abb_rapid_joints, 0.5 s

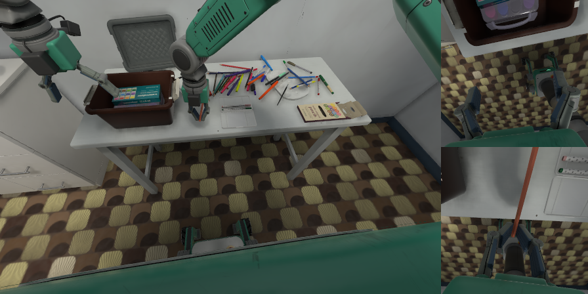R joints 119 -12 36 80 -36 -47 66, 513 11 86, 0 0 -100, -19 -98 0, 7. L joints 151 13 13 110 -25 -46 24, 471 273 234, 0 0 -100, 0 -100 0, 116. Torso joints 256. Base. Camera 113 -7 506, 53 -7 -84, -13 -99 0
T_ROB_R: MoveAbsJ [118.8,-12.1,35.6,80.3,-35.9,-46.9,65.8], vmax, fine, tool0;
T_ROB_R: g_MoveTo 7.2;
T_ROB_L: MoveAbsJ [151.0,13.1,13.5,109.7,-25.1,-46.5,23.7], vmax, fine, tool0;
T_ROB_L: g_MoveTo 116.0;
Set_torso [256.3];
Set_base [0.0,0.0,0.0];

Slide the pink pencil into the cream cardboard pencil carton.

T_ROB_R: MoveAbsJ [119.2,-10.9,35.4,81.7,-36.2,-45.9,65.4], vmax, fine, tool0;
T_ROB_R: g_MoveTo 4.9;
T_ROB_L: MoveAbsJ [151.1,11.8,14.2,109.5,-24.6,-46.8,24.5], vmax, fine, tool0;
Set_base [4.6,-71.9,-2.8];
